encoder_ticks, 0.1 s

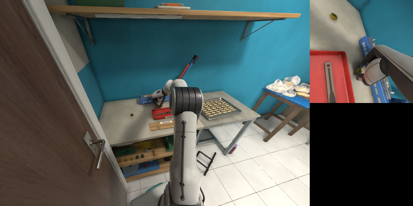R joints 26 29 86 29 46 -103, 734 -226 823, 15 -22 -96, 83 55 0, 9, tips 22 44 176, 23 85 178, 9 62 95, -13 57 85, -30 57 76. Torso joints 341. Camera 22 120 1423, 74 -32 -59, -40 -92 0
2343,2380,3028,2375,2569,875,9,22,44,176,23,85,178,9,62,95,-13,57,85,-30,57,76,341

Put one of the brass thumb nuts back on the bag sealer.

2343,2375,3023,2364,2579,883,0,24,63,171,26,67,172,9,62,91,-14,58,81,-30,58,73,341
